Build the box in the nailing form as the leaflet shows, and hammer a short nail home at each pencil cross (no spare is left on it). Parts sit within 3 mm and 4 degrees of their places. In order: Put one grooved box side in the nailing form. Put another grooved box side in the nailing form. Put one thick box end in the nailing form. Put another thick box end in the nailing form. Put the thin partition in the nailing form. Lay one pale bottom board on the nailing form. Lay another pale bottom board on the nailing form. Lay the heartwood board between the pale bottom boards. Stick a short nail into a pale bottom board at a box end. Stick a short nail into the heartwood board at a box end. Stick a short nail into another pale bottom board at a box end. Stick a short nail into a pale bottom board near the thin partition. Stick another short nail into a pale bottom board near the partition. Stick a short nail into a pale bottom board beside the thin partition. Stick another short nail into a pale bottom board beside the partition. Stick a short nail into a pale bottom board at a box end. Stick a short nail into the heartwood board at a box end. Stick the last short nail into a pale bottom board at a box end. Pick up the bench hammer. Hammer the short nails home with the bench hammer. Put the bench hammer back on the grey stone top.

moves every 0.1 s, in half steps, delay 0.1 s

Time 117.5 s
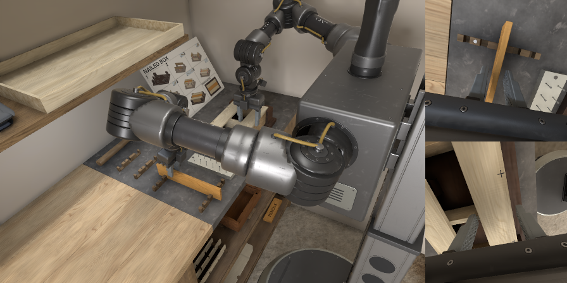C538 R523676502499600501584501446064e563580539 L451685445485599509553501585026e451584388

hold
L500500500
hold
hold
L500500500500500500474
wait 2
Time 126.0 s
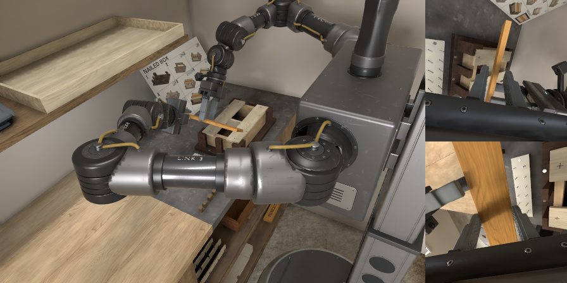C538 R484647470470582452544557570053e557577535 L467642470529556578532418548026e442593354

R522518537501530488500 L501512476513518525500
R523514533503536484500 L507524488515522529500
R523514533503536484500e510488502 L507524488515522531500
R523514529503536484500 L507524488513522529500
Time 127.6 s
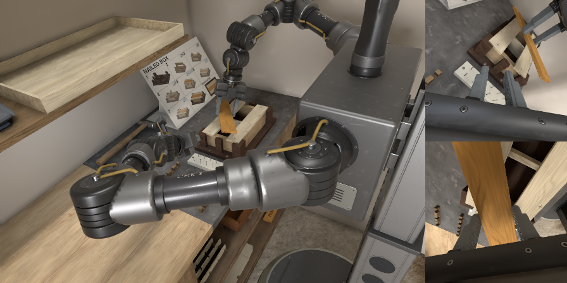C538 R501659494477596486597523501053e564575539 L472659457532550580592464485026e442603342

R523512531501536484500 L509530486515524529500
R523512531501536484500 L509528486515522529500
R525514531503538484500 L511532483513520529500
R525514529503538484500 L509524486511518524500e500504500
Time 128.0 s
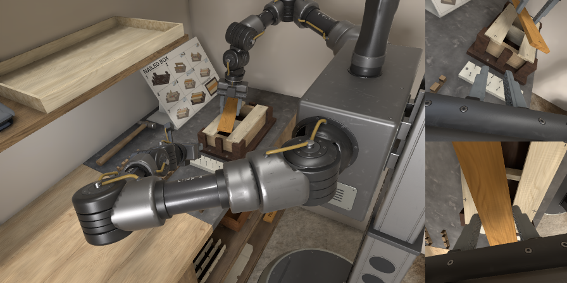C538 R505662500485599492597513477053e564574538 L474665455535549580594485468026e443606341

R523514529503536484500 L508518490509514518500e500502502
R523520529501534486500 L504510494
R521528525501532486500 L502504498502504504500
R515534517502522490500
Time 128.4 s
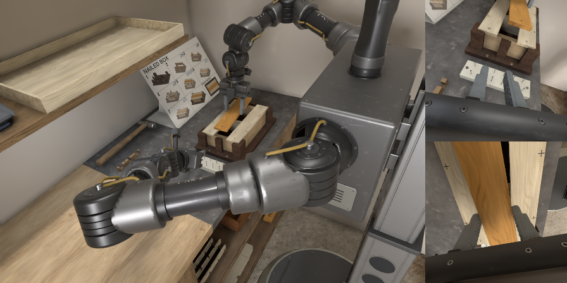C538 R510665506494600496589503455053e563575538 L475668453536549580591499459026e443607340

R504528506 L502500500500500500500
R500518500
L500498500
hold
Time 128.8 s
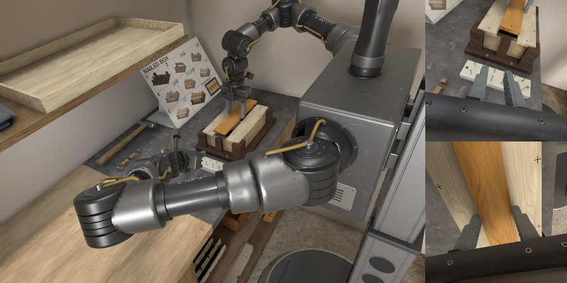C538 R511670508498600497584500446053e562579538 L476669452536549579591500459026e443607340

hold
hold
R498512502498498502500
R496522502
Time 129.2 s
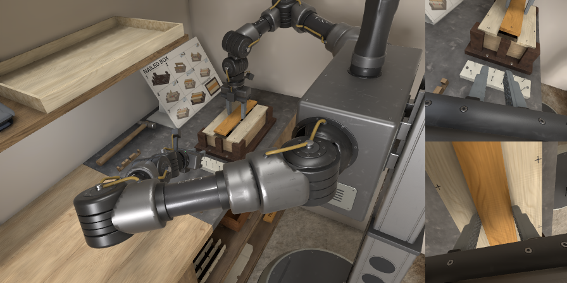C538 R511671508498600497584500446053e562579538 L475669453536549579591500459026e443607340

R498520502
hold
R502500502
R506500506
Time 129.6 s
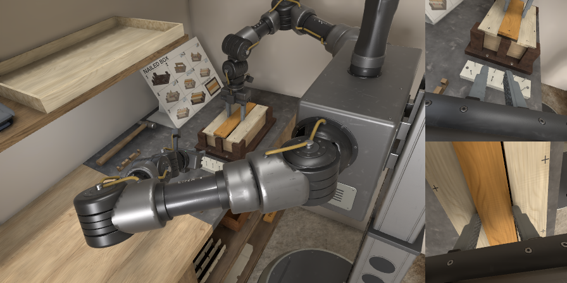C538 R511674509497600496585500447053e562582539 L475669453536549579591500459026e443607340

R506502506502500498500
R504504504504500498500
R502504504506500496500
R502502502
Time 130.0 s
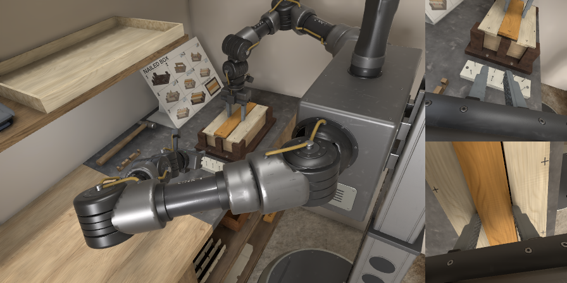C538 R511674509498600497585500447053e562582539 L475669452536549580591500459026e443607340

R502500502504500498500
R502500500
hold
hold
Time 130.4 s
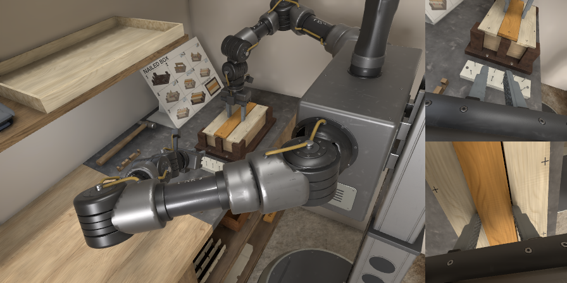C538 R511674509499600499585501447053e561582538 L475669453536549579591500459026e443607340

R500500502500500498510
R500498502500500500507
hold
hold
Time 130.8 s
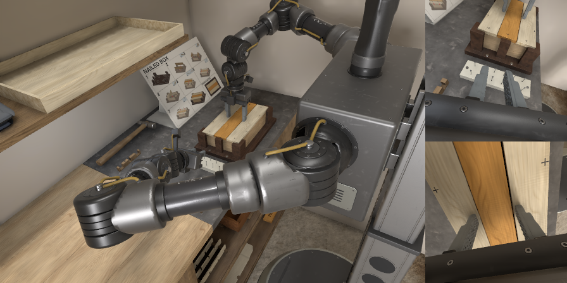C538 R511674509499600499585500447062e560582538 L475669453536549579591500459026e443607340

hold
R500500498
hold
hold
hold
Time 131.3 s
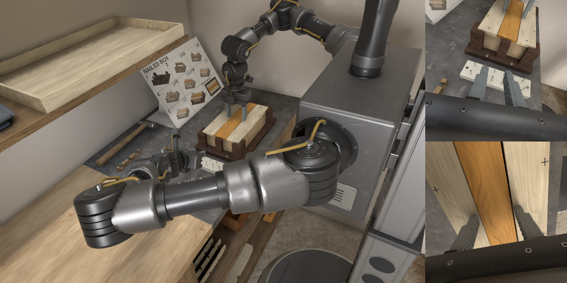C538 R511674509499600499585500447060e560582538 L475669453536549579591500459026e443607340

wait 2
R500486500500500498500
R496474496502500498500
R477468477e473472475
R452476454502500498500
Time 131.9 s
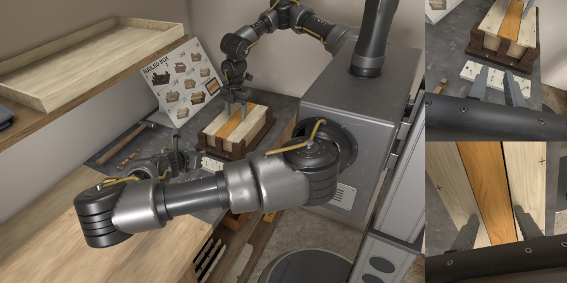C538 R511671509500600500585500447060e560580538 L476669453536549579591500459026e443607340

R431488435502498498500e423480437
R419500426502496498500e412482422
R417506426502494500500e414488416
R417508426502492500500
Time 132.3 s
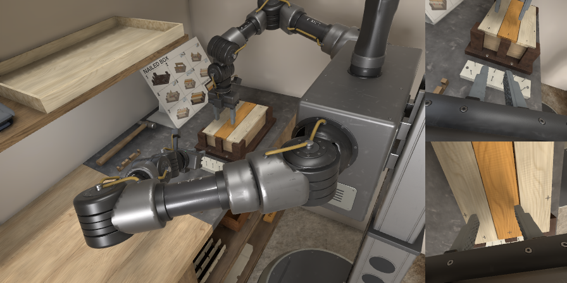C538 R498669496501600501586499448060e547576527 L475669453536549579591500459026e443607340

R417508426500490502500
R417510428498490502500
R415512430498490502500
R419514434498490500500
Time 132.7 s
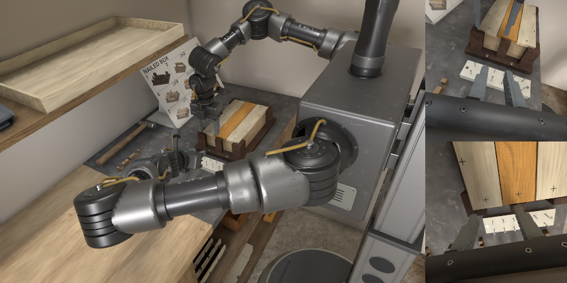C538 R482671482501600501589500454060e533578510 L475669453536549579591500459026e443607340

R444520454500492500500
R473526479
R494520496500498502500
hold
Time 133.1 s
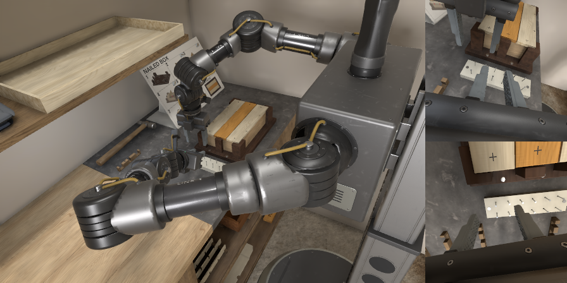C538 R472675474502600501591499458060e524582497 L475669452536548580591500459026e443607340

hold
R500500500
hold
R500504500500500500460 L500500500500500500492
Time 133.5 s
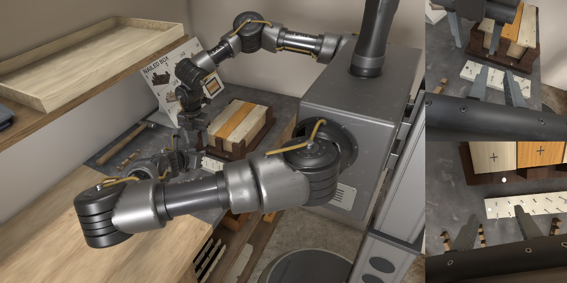C538 R472676474501600500591500458060e524583497 L475669452536549579591500459026e443607340

R502508500502500500460
R500516500504500500460
R500522498504500498465
R498528498506500498500 L498502498
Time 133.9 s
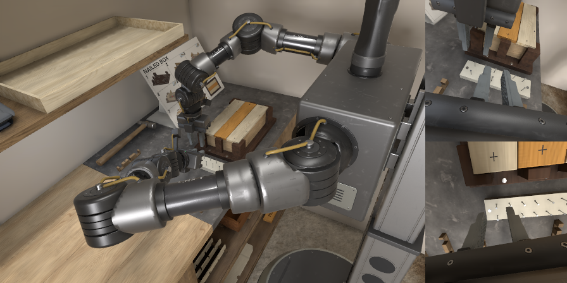C538 R472678474501600502591500458027e524584496 L475669453536549579591500459018e443607340

R498528498506500498500
R500530498
R500532500502500500500e493516488
R502532500502500500500 L500500502
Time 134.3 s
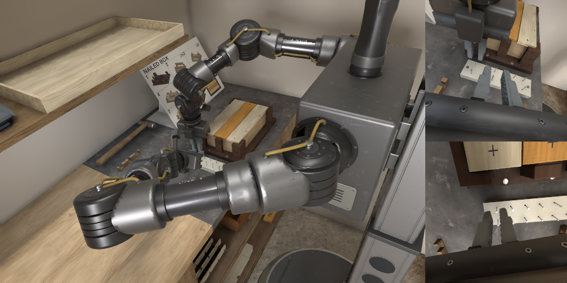C538 R471683474502600505591500458014e522588493 L475669452536549579591500459018e443607340

R500524500
R500516500
hold
L500498500
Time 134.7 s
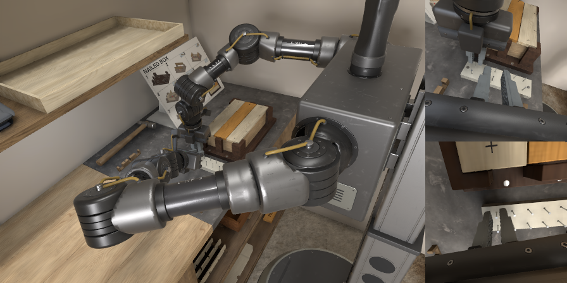C538 R472688474502600506591500458014e521591491 L475669453536549579591500459018e443607341

hold
hold
R500500500500500500487
hold
hold
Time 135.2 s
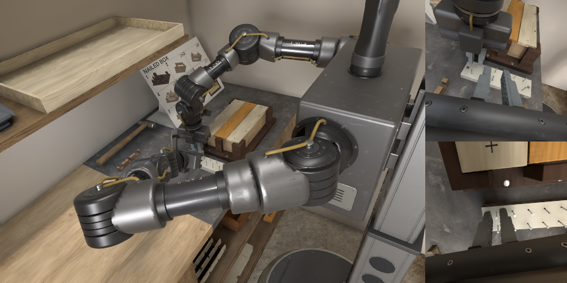C538 R472688474502600506591500458014e521591492 L475669453536549579591500459018e443607341

hold
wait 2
R500488500 L502500502500502502500
R500472500 L502500504
R500438500496500502500
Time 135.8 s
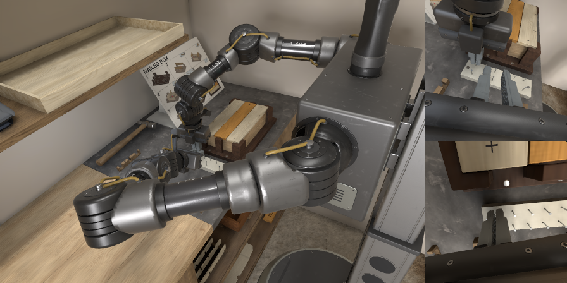C538 R472688474502600506591500458003e521591491 L475669453536549579591500458018e443607341

R502412500494500502500 L502500502
R506392508492500502500 L506500510
R517398521492500502500 L513500525
R536432552 L527500557
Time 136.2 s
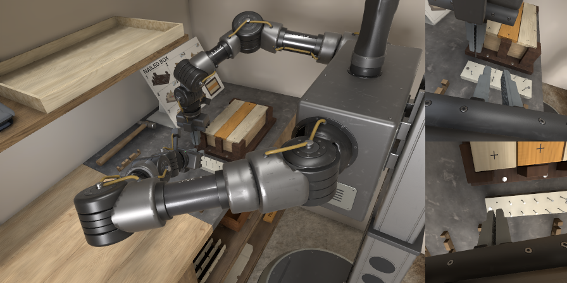C538 R472673474501600503591501458003e524581496 L475669454537549579591500458018e443607342

R554470582496500500500e556466582 L542502588
R567496601 L551502608
R569500603 L553502612
R569500601 L553502608502500500500e519514615
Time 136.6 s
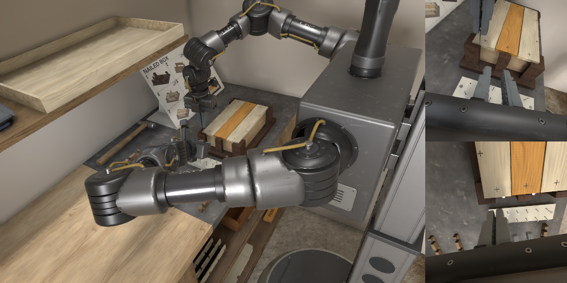C538 R480664487500600500591500458003e534573510 L482669468537549579591500458018e443610357

R566498599 L553500606
R567500601 L551502606
R569502601 L551502608
R569502601e574490555 L551502608
